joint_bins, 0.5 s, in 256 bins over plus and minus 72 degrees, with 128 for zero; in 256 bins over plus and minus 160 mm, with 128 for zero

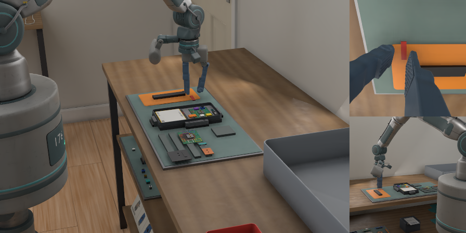R joints -44 59 80 1 41 -49, 491 448 41, -1 0 -100, -100 -3 1, 24. Torso joints 232. Base. Camera 574 -1356 706, -7 92 -39, 100 6 -4

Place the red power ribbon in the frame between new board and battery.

128 128 131 125 122 104 67 128 128 128 128
